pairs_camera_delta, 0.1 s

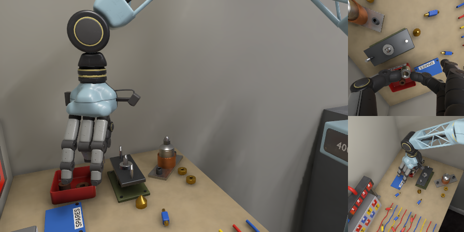R -180 94 588, -1 97 26, -7 26 -96, 19, tips 0 -23 158, 30 95 176, 0 19 160, -30 95 176. Camera 368, 0 -96 -29

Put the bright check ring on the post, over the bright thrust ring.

position x=+19 y=-15 z=+17 rotation rx=-0.1 ry=+21.4 rz=+6.0 grip=-15 thumb thumb_x=+0 thumb_y=+9 thumb_z=-5 index index_x=+0 index_y=+0 index_z=+0 middle middle_x=+0 middle_y=-14 middle_z=-8 ring ring_x=+0 ring_y=+0 ring_z=+0
